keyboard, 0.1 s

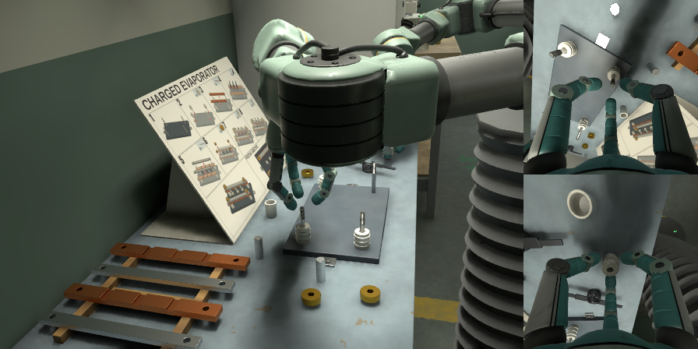R 282 414 1073, 0 100 0, 65 0 -76, 35, tips 0 -26 146, 22 13 146, -22 13 147. L 41 341 694, 7 100 0, -76 5 -65, 31, tips 0 24 146, 21 -12 146, -20 -11 146. Base. Camera 1289, -3 39 92, 100 8 0

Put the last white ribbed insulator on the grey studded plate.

L> z2
